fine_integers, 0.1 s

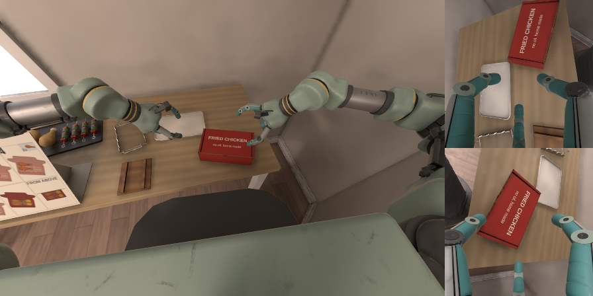R 471 -169 189, 29 50 -82, 95 -25 19, 122, tips 0 -69 146, 60 35 147, -60 34 147. L 497 119 198, 29 -50 -81, -89 -46 -4, 71, tips 0 43 147, 38 -21 147, -38 -22 146. Base. Head -8 56. Camera 97 -10 628, 55 -7 -83, -13 -99 0
47108,-16905,18878,-21743,-17797,-8347,12205,0,-6876,14623,5951,3474,14703,-6030,3439,14667,49684,11928,19847,23381,-14408,7738,7085,0,4335,14667,3763,-2149,14688,-3783,-2165,14648,0,0,0,-1314,9742

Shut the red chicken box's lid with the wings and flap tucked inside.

done
